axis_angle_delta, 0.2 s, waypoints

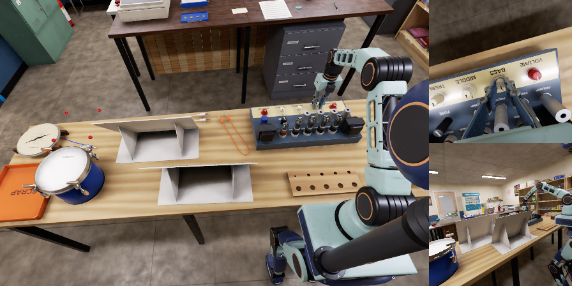R 643 -85 85, 1 -1 -100, 1 -100 1, 21. Base. Camera -153 432 945, 57 2 -82, -5 -100 -6

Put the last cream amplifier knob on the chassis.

position: 0.0 0.0 -0.1; gripper: 4.0
base: 0.0 0.0 0.0
